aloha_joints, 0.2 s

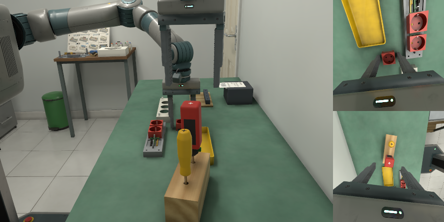R joints 120 28 -119 71 -61 86 -42, 716 -239 278, 0 0 -100, -98 22 0, 94. L joints 99 18 -118 79 103 -67 147, 688 99 21, 0 0 -100, -100 0 0, 63. Torso joints 645. Base. Camera 697 -825 443, -6 93 -37, 100 5 -4
[1.722, 0.311, -2.064, 1.386, 1.805, -1.162, 2.559, 0.49, 2.095, 0.481, -2.073, 1.235, -1.061, 1.509, -0.730, 0.73, 0.645, 0.000, 0.000, 0.000]

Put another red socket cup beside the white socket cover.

[1.731, 0.313, -2.059, 1.390, 1.811, -1.171, 2.560, 0.49, 2.095, 0.481, -2.073, 1.236, -1.061, 1.509, -0.729, 0.73, 0.646, 0.000, 0.000, 0.000]
